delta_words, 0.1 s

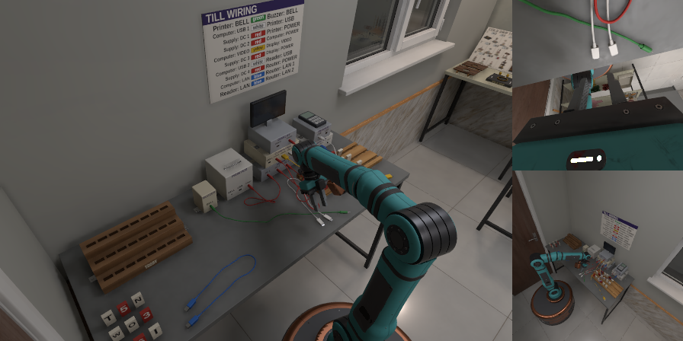R 256 914 876, 31 87 -39, 79 0 62, 34. Camera 1807, 0 64 77, 100 0 0

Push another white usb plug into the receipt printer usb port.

R right 2 down 12 away 3 cw 6
